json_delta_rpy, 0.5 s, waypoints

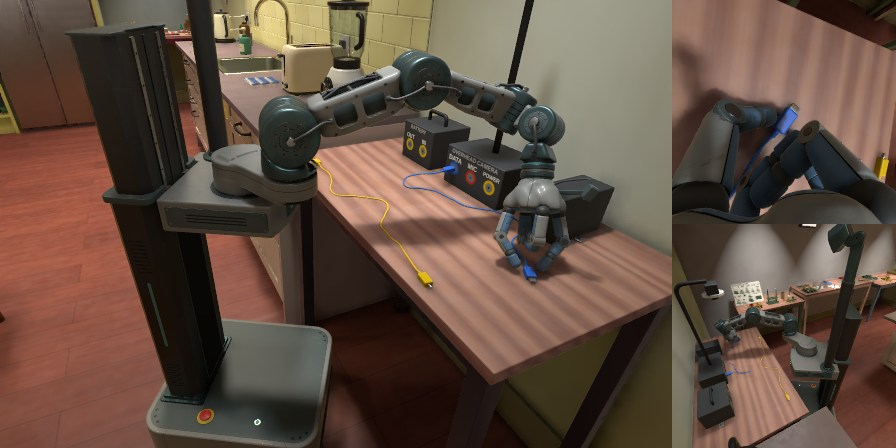R 672 -157 26, -2 -50 -87, -100 4 0, 30, tips 0 -25 158, -23 0 94, 0 24 158, 16 0 122. Base. Camera 360 -829 482, -9 86 -51, 99 11 1

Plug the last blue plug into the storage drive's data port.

{"arm": {"position": {"x": 0.3, "y": 0.2, "z": -9.9}, "rotation": {"roll": 0.1, "pitch": -0.1, "yaw": 0.0}, "index": {"index_x": -0.5, "index_y": 0.0, "index_z": 4.3}, "middle": {"middle_x": 0.0, "middle_y": -0.1, "middle_z": 0.0}, "ring": {"ring_x": 7.6, "ring_y": 0.0, "ring_z": -13.4}}, "base": {"forward": 0.1, "left": 0.0, "turn_left": 0.0}}
